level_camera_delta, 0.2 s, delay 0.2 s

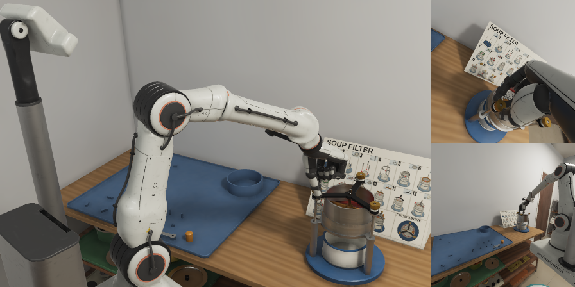R 280 763 1277, 0 100 -1, 70 1 71, 1, tips 5 50 176, 37 79 179, 9 63 99, -14 59 88, -31 58 80. Base. Camera 1036, -2 42 91, 100 4 0

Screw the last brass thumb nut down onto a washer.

R500500500500500500499t516507497i489491495m500500499r500500499l501500499 B500500500
